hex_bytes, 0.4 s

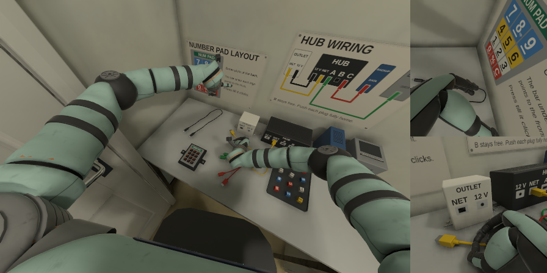R 167 611 439, -27 62 74, 94 0 34, 0, tips 15 32 91, 17 43 92, 6 37 57. L 74 391 576, 72 51 46, 68 -63 -37, 81, tips 13 10 103, 18 -89 104, 3 -89 105. Base. Head 11 49. Camera 616, -1 80 60, 100 1 0

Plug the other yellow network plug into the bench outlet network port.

7A66D57C26DB7F48F0FF480480C7F48077F17F48008017DE8007FE7FA800800800000800800800800800800800800800800800800800800
